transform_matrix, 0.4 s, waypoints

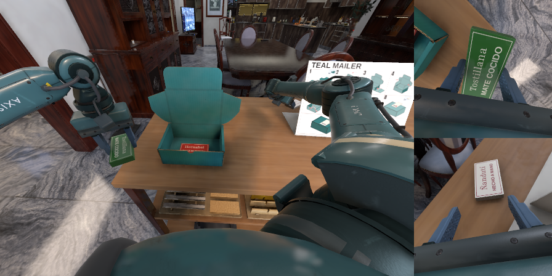R 464 -785 859, 4 -81 -58, -100 -6 2, 82. L 472 17 937, 1 -1 -100, 10 100 0, 55. Base. Head -32 42. Camera 100 -44 1224, 63 -39 -67, -53 -85 0
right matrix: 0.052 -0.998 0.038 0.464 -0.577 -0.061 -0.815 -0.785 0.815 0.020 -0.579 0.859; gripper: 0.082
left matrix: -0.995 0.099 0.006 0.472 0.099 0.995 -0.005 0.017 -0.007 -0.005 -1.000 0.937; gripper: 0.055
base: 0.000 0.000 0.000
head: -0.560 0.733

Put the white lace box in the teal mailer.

right matrix: 0.034 -0.999 0.020 0.452 -0.468 -0.033 -0.883 -0.842 0.883 0.020 -0.469 0.834
left matrix: -0.995 0.099 0.006 0.472 0.099 0.995 -0.005 0.017 -0.006 -0.004 -1.000 0.937; gripper: 0.046
head: -0.558 0.733
